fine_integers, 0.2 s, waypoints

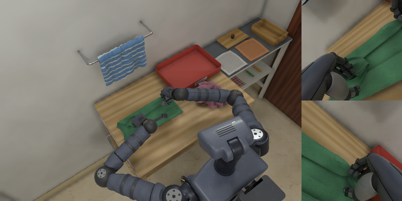R 619 -112 854, 11 0 -99, 99 0 11, 30, tips 15 25 124, 21 69 125, 4 69 125, -12 70 121, -28 72 110. L 546 101 866, 11 0 -99, -99 0 -11, 30, tips 15 -25 124, 21 -69 125, 4 -69 125, -12 -70 122, -28 -72 109. Base. Camera -125 369 2099, 52 -26 -81, -55 -83 -8
61876,-11223,85425,21644,21738,1189,2962,1487,2458,12417,2111,6925,12535,402,6916,12524,-1246,6964,12142,-2793,7184,10951,54576,10090,86647,-21677,21704,-1206,2965,1482,-2468,12414,2124,-6940,12506,390,-6925,12520,-1248,-6980,12187,-2801,-7168,10944,0,0,0

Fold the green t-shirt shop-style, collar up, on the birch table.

61607,-11257,85502,21824,21922,722,3067,1494,2339,12416,2110,6959,12531,402,7016,12524,-1243,7014,12139,-2788,7211,10951,53437,9745,86524,-21874,21907,-662,3137,1498,-2425,12412,2121,-6931,12504,392,-6938,12518,-1244,-6988,12181,-2701,-7268,10944,22,0,-4
